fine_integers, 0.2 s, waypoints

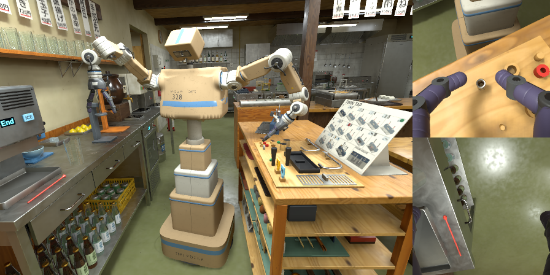R 489 -283 1140, 0 0 -100, 0 100 0, 126, tips 0 -74 146, 0 74 147. L 128 472 925, -13 -66 -74, -98 19 1, 30, tips 0 24 146, 0 -23 146. Base. Camera 1293 495 1296, -91 -29 -30, -29 96 -4
48891,-28256,113956,18,-31395,20,12610,0,-7440,14611,0,7365,14673,12814,47221,92548,15914,-19282,6084,3019,0,2353,14617,0,-2326,14627,0,0,0

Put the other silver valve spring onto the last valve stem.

48876,-28257,113955,17,-31384,20,12610,0,-7436,14613,0,7360,14675,12878,47278,91573,15975,-19341,6091,2983,0,2360,14616,0,-2335,14622,2,0,0
